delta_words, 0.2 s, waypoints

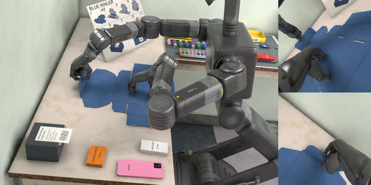R -188 831 1326, 14 99 0, -99 14 5, 0, tips 18 36 106, 19 55 108, 6 43 73, -10 40 66, -22 39 60. L 90 858 1311, 0 100 1, 89 1 -46, 70, tips 15 -3 124, 21 -87 125, 4 -89 125, -13 -89 122, -28 -91 109. Base. Camera 1694, 5 55 83, 100 -9 0

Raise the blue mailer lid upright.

R left 1 down 2 near 1 tipaway 0t500503500i500500500m501500500r500500500l500500500 L right 2 down 18 near 3 tipnear 1 tipright 1 close 15t501493500i500501500m500502501r500499500l500499500 B500500500
